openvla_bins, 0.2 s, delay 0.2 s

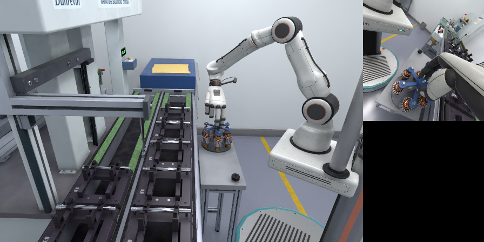R 199 8 1286, -1 90 43, -3 43 -90, 25, tips 21 44 176, 34 90 178, 9 91 178, -14 60 79, -31 59 73. Base. Camera 1494, 1 -90 -44

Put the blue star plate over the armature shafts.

128 128 128 128 128 128 61 128 125 128 128 132 128 128 132 128 128 127 129 128 128 129 128 128 128
